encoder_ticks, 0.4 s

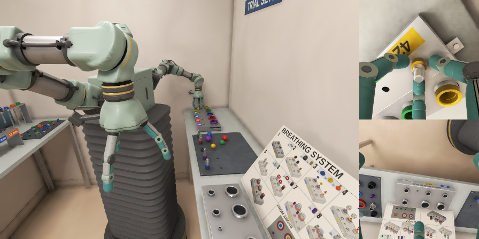R joints 4 121 3 110 -91 104 76, 330 -461 337, 0 0 -100, 0 100 0, 142, tips 0 -82 147, 71 41 147, -71 41 147. L joints 58 102 -88 79 -98 74 51, 215 716 50, 0 0 -100, -13 99 0, 31, tips 0 23 147, 20 -11 146, -20 -12 146. Torso joints 365. Base. Camera 558 -761 583, -31 87 -39, 95 31 -5
2096,3427,2085,3300,1014,3237,2912,142,0,-82,147,71,41,147,-71,41,147,2706,3210,1051,2951,937,2889,2629,31,0,23,147,20,-11,146,-20,-12,146,365,0,0,2048

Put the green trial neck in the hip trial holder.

2096,3427,2085,3300,1014,3237,2912,142,0,-82,147,71,41,147,-71,41,147,2690,3262,1150,3105,861,2969,2684,33,0,24,147,22,-12,147,-22,-13,146,365,0,0,2048
